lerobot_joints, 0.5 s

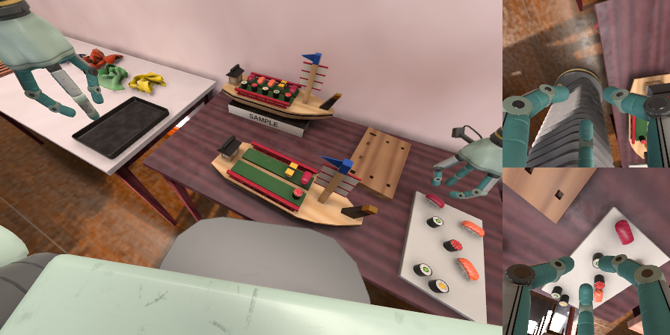R joints 100 72 -104 88 -119 112 -92, 429 -497 147, -13 5 -99, -32 -95 0, 34, tips 0 -25 147, 21 12 147, -22 12 147. L joints 128 70 -97 110 -126 147 -18, 367 391 359, 0 0 -100, 100 -6 0, 46, tips 0 31 146, 27 -16 147, -26 -16 147. Torso joints 362. Base. Camera 97 10 587, 58 8 -81, 14 -99 0
{"right_j1.pos": 100.0, "right_j2.pos": 71.8, "right_j3.pos": -104.2, "right_j4.pos": 88.1, "right_j5.pos": -118.8, "right_j6.pos": 112.1, "right_j7.pos": -92.2, "right_grip.pos": 24, "right_thumb_x.pos": 0.0, "right_thumb_y.pos": -24.6, "right_thumb_z.pos": 146.5, "right_index_x.pos": 21.5, "right_index_y.pos": 12.5, "right_index_z.pos": 147.1, "right_middle_x.pos": -22.2, "right_middle_y.pos": 12.3, "right_middle_z.pos": 146.9, "left_j1.pos": 128.3, "left_j2.pos": 69.6, "left_j3.pos": -96.8, "left_j4.pos": 110.0, "left_j5.pos": -125.8, "left_j6.pos": 147.1, "left_j7.pos": -18.4, "left_grip.pos": 32, "left_thumb_x.pos": 0.0, "left_thumb_y.pos": 31.0, "left_thumb_z.pos": 146.4, "left_index_x.pos": 27.0, "left_index_y.pos": -15.6, "left_index_z.pos": 147.0, "left_middle_x.pos": -26.5, "left_middle_y.pos": -15.5, "left_middle_z.pos": 146.7, "t1.pos": 362.0, "forward.pos": 0.0, "left.pos": 0.0, "turn_left.pos": 0.0}

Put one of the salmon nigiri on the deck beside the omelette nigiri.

{"right_j1.pos": 92.2, "right_j2.pos": 78.3, "right_j3.pos": -103.8, "right_j4.pos": 68.5, "right_j5.pos": -113.2, "right_j6.pos": 106.0, "right_j7.pos": -90.6, "right_grip.pos": 24, "right_thumb_x.pos": 0.0, "right_thumb_y.pos": -24.7, "right_thumb_z.pos": 146.5, "right_index_x.pos": 21.3, "right_index_y.pos": 12.5, "right_index_z.pos": 147.1, "right_middle_x.pos": -21.4, "right_middle_y.pos": 11.8, "right_middle_z.pos": 146.9, "left_j1.pos": 128.2, "left_j2.pos": 69.6, "left_j3.pos": -96.8, "left_j4.pos": 109.9, "left_j5.pos": -125.8, "left_j6.pos": 147.0, "left_j7.pos": -18.5, "left_grip.pos": 32, "left_thumb_x.pos": 0.0, "left_thumb_y.pos": 30.7, "left_thumb_z.pos": 146.8, "left_index_x.pos": 27.1, "left_index_y.pos": -15.8, "left_index_z.pos": 146.9, "left_middle_x.pos": -26.6, "left_middle_y.pos": -15.7, "left_middle_z.pos": 146.7, "t1.pos": 362.0, "forward.pos": 0.0, "left.pos": -0.1, "turn_left.pos": 0.0}
